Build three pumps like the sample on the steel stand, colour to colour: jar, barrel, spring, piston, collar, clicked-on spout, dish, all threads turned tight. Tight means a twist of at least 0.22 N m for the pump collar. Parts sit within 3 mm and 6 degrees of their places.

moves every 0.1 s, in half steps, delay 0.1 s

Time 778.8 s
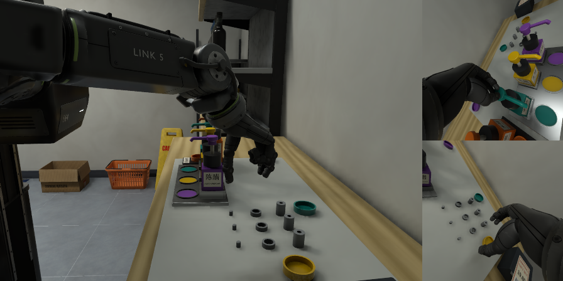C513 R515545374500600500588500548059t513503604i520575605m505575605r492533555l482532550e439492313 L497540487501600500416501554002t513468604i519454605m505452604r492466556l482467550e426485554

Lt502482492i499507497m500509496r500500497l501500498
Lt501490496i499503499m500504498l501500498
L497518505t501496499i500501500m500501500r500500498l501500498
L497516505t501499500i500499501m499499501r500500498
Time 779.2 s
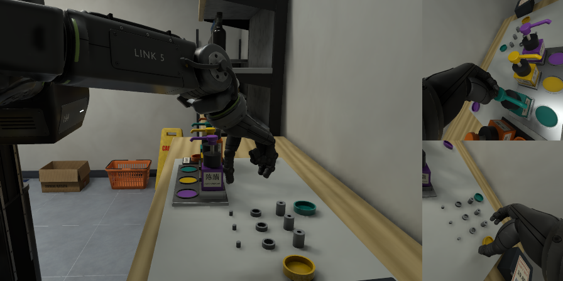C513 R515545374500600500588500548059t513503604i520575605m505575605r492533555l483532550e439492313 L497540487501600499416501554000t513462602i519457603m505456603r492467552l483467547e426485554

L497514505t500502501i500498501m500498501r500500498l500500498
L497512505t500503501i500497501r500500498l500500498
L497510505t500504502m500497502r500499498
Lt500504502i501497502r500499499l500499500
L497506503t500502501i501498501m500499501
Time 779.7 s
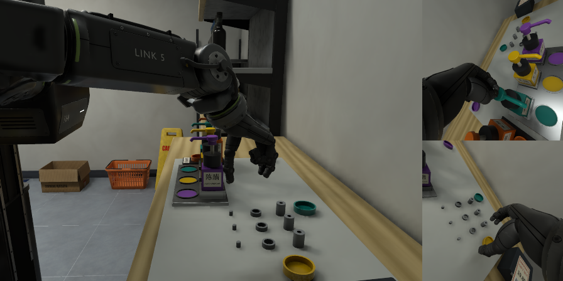C513 R515545374500600500588500548059t513503604i520575605m505575605r492533555l483532550e439492313 L497540488501600499416501554000t513463602i519456604m505455604r492466550l482466545e426485554

Lt500503501
L495504503t500503501i500498501m500498501
L496502501t500504501i500498501r499500501
L496500501l500500501
L498500501t500504501i500497501r500500502
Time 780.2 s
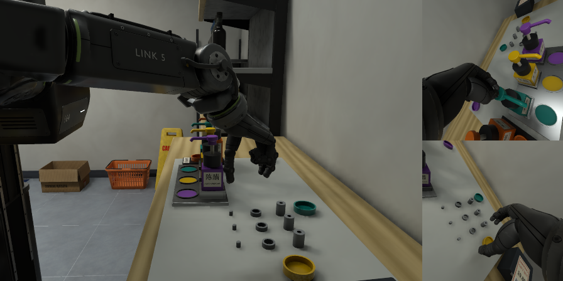C513 R515545374500600500588500548059t513503604i520575605m505575605r492533555l483532550e439492313 L497540488500600500416501554000t513464603i519455604m505454604r492466550l482466546e426485554

L498498501r500500502l500501501
Lm500498501l500501501
L498496501m500499500
L498492501t500499500i500501500
L496488499t500503501i501499500m500499500r500500502l501500502
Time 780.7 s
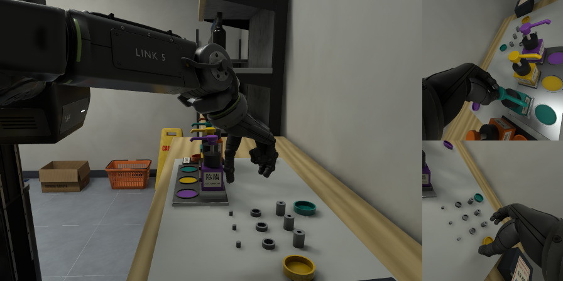C513 R515545374500600500588500548059t513503604i520575605m505575605r492533555l483532550e439492313 L497539488500600500416500554002t513467603i519452605m505453605r492466553l482467548e425485554

Lr500501502l501501502
Lr500500502l500500501
L498498501r500500502l500500501
Lr500500501
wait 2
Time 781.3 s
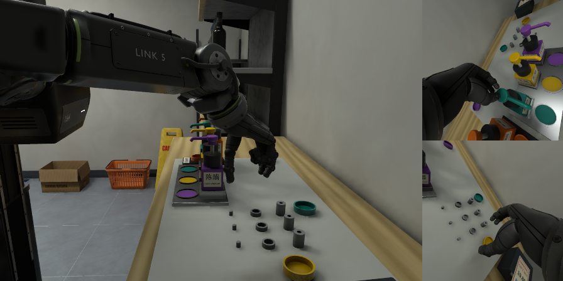C513 R515545374500600500588500548059t513503604i520575605m505575605r492533555l482532550e439492313 L497538488500600500416500554006t513470604i520452605m505452605r492466555l482467550e425484554

hold
L498500499
hold
hold
L498498499
hold
L499498498
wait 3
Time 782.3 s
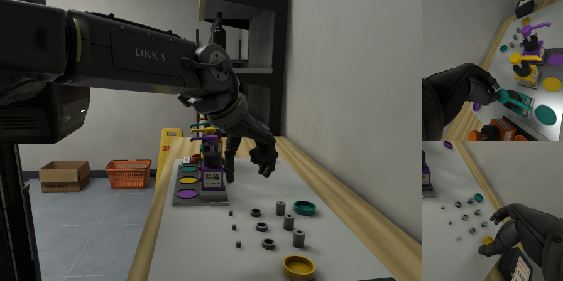C513 R515545374500600500588500548059t513503604i520575605m505575605r492533555l483532550e439492313 L497538487500600500416500554006t513470604i520452605m505452605r492466555l482467550e426484554

L498492501500520500500t500503500i500497500m500497500
L498486501500540500500t500505500i500495500m500495500
L496478501500562500500
L492474500500574500500
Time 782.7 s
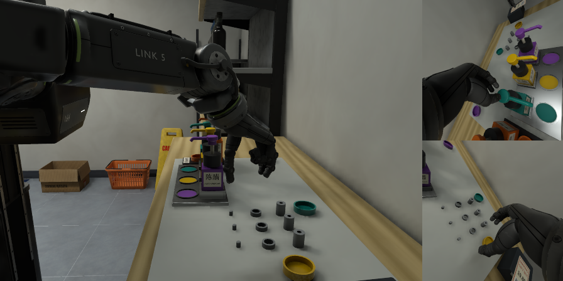C513 R515545374500600500588500548059t513503604i520575605m505575605r492533555l482532550e439492313 L497536488500600500428500569014t512474604i520448605m505448605r492466555l482467550e426485554

L482480499500580500500
L474490497500584500500
L469498498498584499500e523518492
L471504499498582499500e528512487
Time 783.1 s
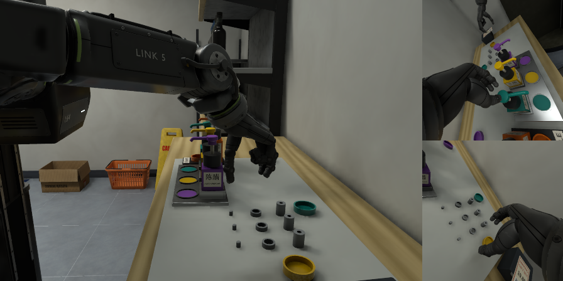C513 R515545374500600500588500548059t513503604i520575605m505575605r492533555l483532550e439492313 L494534487500600500468500595016t512475604i520447605m505447605r492466555l482467550e429489553

L475506500498572499500
L482504497500560500500
L490502499500538500500
hold
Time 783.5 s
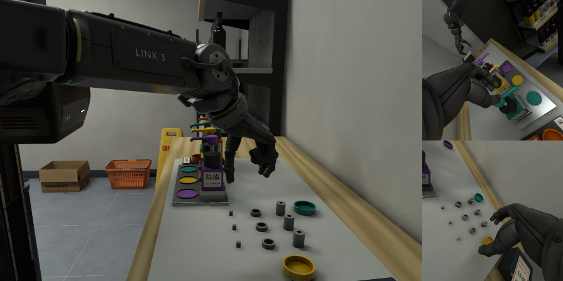C513 R515545374500600500588500548059t513503604i520575605m505575605r492533555l483532550e439492313 L491535487500600500505500600016t512475604i520447605m505447605r492466555l482467550e433490551

hold
hold
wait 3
L498502501
hold
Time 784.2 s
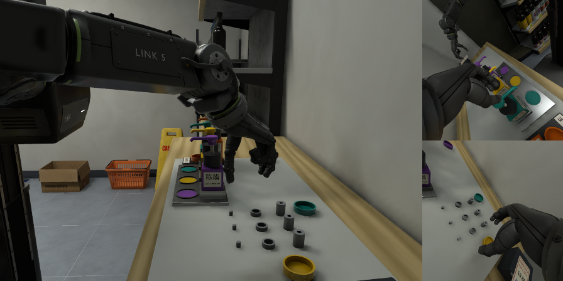C513 R515545374500600500588500548059t513503604i520575605m505575605r492533555l483532550e439492313 L490535487500600500508500600016t512475604i520447605m505447605r492466555l482467550e434490551

hold
hold
L498512501
L496526501
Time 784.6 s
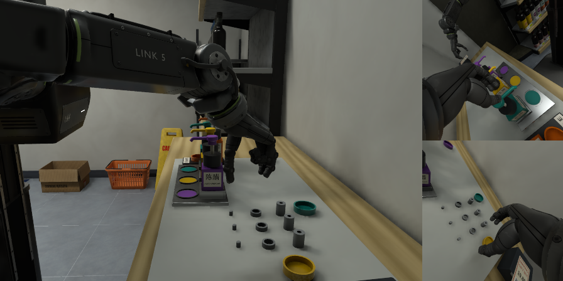C513 R515545374500600500588500548059t513503604i520575605m505575605r492533555l482532550e439492313 L490536487500600500508500600016t512475604i520447605m505447605r492466555l482467550e433490551

L496532501
L498530501
L499524502
L501520502
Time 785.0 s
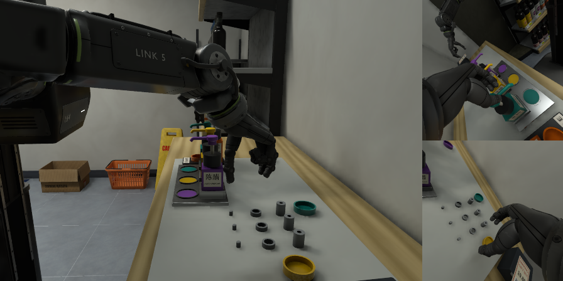C513 R515545374500600500588500548059t513503604i520575605m505575605r492533555l482532550e439492313 L490541487500600500508500600016t512475604i520447605m505447605r492466555l482467550e434493551

L506512502
L510506501
L513500499
L515498500
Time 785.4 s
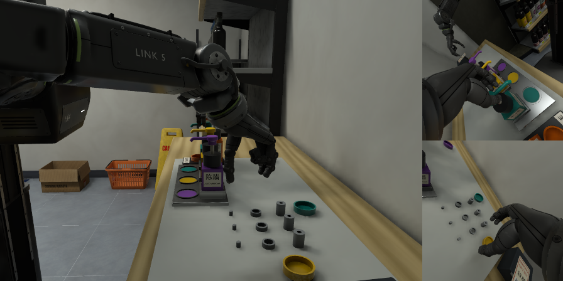C513 R515545374500600500588500548059t513503604i520575605m505575605r492533555l482532550e439492313 L492543487500600500508500600016t512475604i520447605m505447605r492466555l482467550e435493551

hold
hold
L498500501
L496500501
